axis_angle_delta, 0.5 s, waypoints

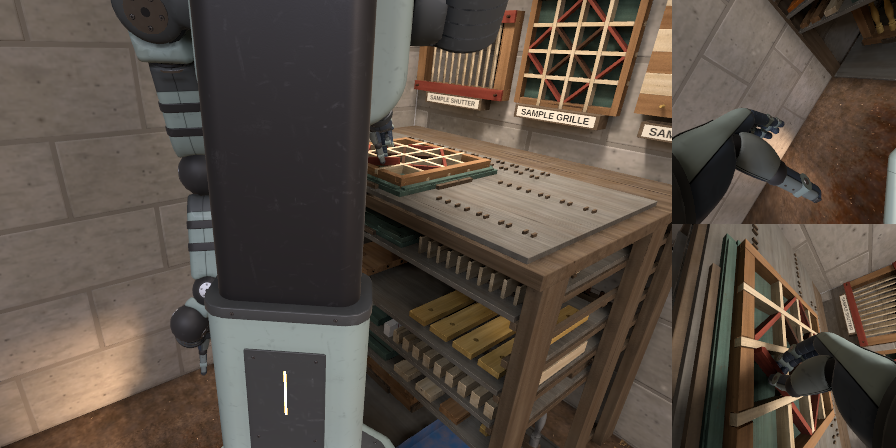R 436 -131 888, 1 -23 -97, 100 -9 3, 2, tips 12 33 104, 19 48 105, 6 48 106, -8 36 47. L 155 258 490, 7 3 -100, -90 -42 -7, 81, tips 13 10 103, 18 -89 104, 3 -89 105, -11 -90 102. Base. Camera -578 -86 1150, 91 6 -40, 7 -100 3

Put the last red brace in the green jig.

right position: 0.0 0.1 -2.2; rotation: 0.88 -0.09 0.47 2.2; gripper: 0.0; thumb: 0.6 3.7 -2.4; index: -0.3 -2.1 -1.1; middle: -0.2 -2.0 -1.3; ring: 0.0 0.0 0.0
left position: 0.0 0.0 0.0
base: 0.0 0.0 0.0
